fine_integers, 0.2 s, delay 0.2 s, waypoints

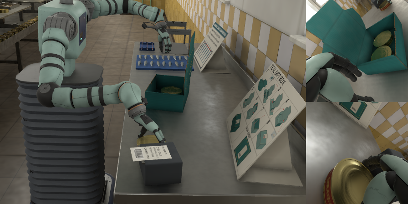R 415 -591 12, 6 -6 -100, 70 -71 8, 81, tips 14 -23 96, 18 94 100, 3 93 103. L 485 112 176, 6 -13 -99, -45 88 -14, 40, tips 13 -13 105, 18 -66 105, 4 -66 105. Base. Camera 380 -1629 610, 3 92 -39, 100 -2 3
41474,-59141,1239,28327,11633,429,8060,1373,-2305,9578,1796,9432,10020,318,9277,10288,48491,11224,17570,-7227,30208,-2159,4047,1270,-1274,10466,1765,-6583,10538,355,-6580,10525,0,0,0

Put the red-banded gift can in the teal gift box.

41473,-59169,1235,28330,11641,430,8059,1273,-1205,10078,1693,7955,10598,409,7838,10648,48479,11238,17578,-7020,30196,-2075,4125,1296,-1179,10460,1771,-6579,10536,352,-6516,10525,-5,18,6
